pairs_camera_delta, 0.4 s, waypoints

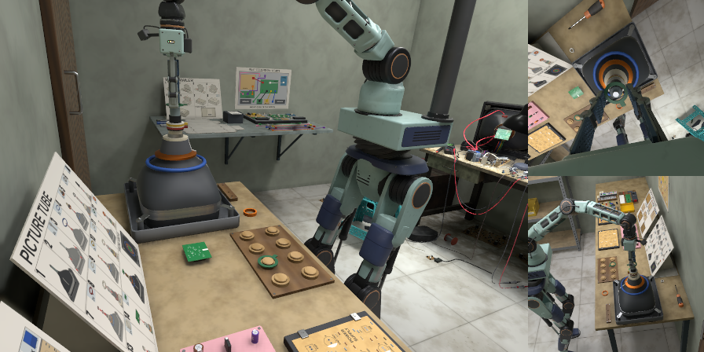R -258 -222 966, -6 94 34, -15 -35 93, 47. Base. Camera 480, 6 -94 -34

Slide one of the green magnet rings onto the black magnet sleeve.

position x=-2 y=+29 z=+10 rotation rx=+0.0 ry=+0.5 rz=+0.2 grip=-9 | base forward=+0 left=+0 turn_left=+0.0
